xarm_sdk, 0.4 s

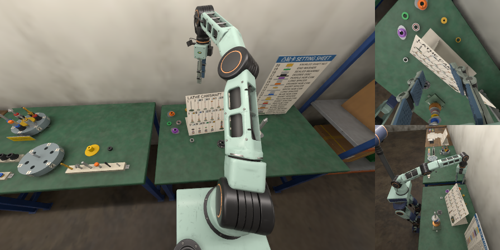R 684 10 399, -2 -4 -100, 91 -42 0, 56. Base. Camera -4 131 804, 62 -4 -78, -6 -100 0
arm.set_servo_cartesian([684.1, 9.8, 398.7, 179.9, 2.2, 65.1])
arm.set_gripper_position(346)
base.move(0.0, 0.0, 0.0)

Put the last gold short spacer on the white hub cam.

arm.set_servo_cartesian([692.5, 18.7, 390.5, 179.6, 0.4, 62.1])
